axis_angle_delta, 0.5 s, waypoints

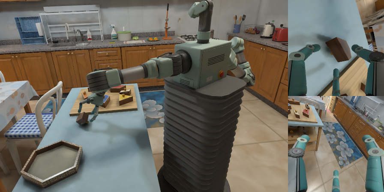R 287 -417 293, 86 31 -40, 30 -95 -9, 142, tips 0 -82 147, 71 41 147, -71 41 147. L 413 551 69, 23 50 -83, 40 73 55, 92, tips 0 54 146, 47 -27 147, -47 -27 146. Base. Camera -600 888 665, 72 -55 -43, -62 -78 -4

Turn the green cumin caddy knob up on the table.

right position: 0.0 0.0 0.0; rotation: 0.93 0.36 -0.01 0.1; thumb: 0.0 0.0 0.0; index: 0.0 0.0 0.0
left position: 1.2 2.0 -2.6; rotation: -0.10 0.47 -0.88 0.4; gripper: 9.2; thumb: 0.0 0.0 0.0; index: 0.1 0.0 0.0; middle: 0.0 0.0 0.0
base: 0.0 0.0 0.0
